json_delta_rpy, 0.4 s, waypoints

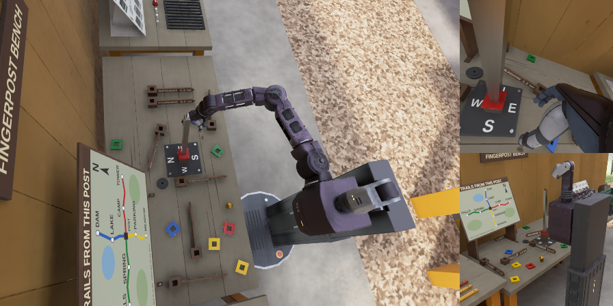R 451 -494 194, -15 25 -96, 87 -43 -25, 59, tips 13 4 105, 19 76 106, 5 77 105, -8 34 56, -18 33 50. Base. Camera 609 38 1303, -26 -32 -91, -96 19 20

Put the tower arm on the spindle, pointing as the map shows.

{"arm": {"position": {"x": -33.4, "y": 100.8, "z": 5.8}, "rotation": {"roll": -4.8, "pitch": 9.3, "yaw": -25.0}, "grip": 0.79, "thumb": {"thumb_x": 0.0, "thumb_y": -3.1, "thumb_z": -0.3}, "index": {"index_x": 0.0, "index_y": 1.2, "index_z": -0.1}, "middle": {"middle_x": 0.0, "middle_y": 1.2, "middle_z": 0.0}, "ring": {"ring_x": 0.0, "ring_y": 0.1, "ring_z": 0.5}, "little": {"little_x": 0.3, "little_y": 0.0, "little_z": 0.3}}, "base": {"forward": -0.1, "left": 0.0, "turn_left": 0.0}}
